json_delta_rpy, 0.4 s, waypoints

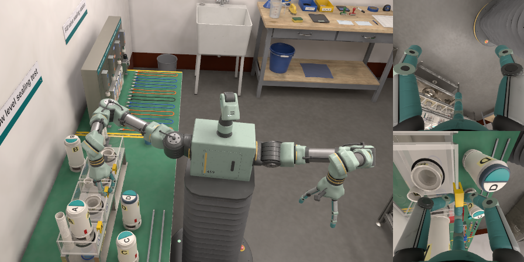R 219 -496 245, 16 16 -97, 41 88 21, 14, tips 0 -16 146, 14 8 146, -11 6 145. L 304 399 390, 0 0 -100, -26 -97 0, 142, tips 0 82 147, 71 -41 147, -71 -41 147. Base. Camera 1221 -51 1447, -78 -5 -63, -10 99 5

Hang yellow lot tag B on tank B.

{"right": {"position": {"x": -0.1, "y": 0.3, "z": -21.0}, "rotation": {"roll": -0.1, "pitch": 0.3, "yaw": 0.0}, "grip": 0.00, "thumb": {"thumb_x": 0.0, "thumb_y": 6.8, "thumb_z": -3.0}, "index": {"index_x": -7.8, "index_y": -6.8, "index_z": -4.8}, "middle": {"middle_x": 5.0, "middle_y": -2.9, "middle_z": -2.3}}, "left": {"position": {"x": 0.0, "y": -0.8, "z": 0.2}, "rotation": {"roll": 0.0, "pitch": -0.2, "yaw": 0.6}}, "base": {"forward": 0.1, "left": 0.0, "turn_left": 0.0}}
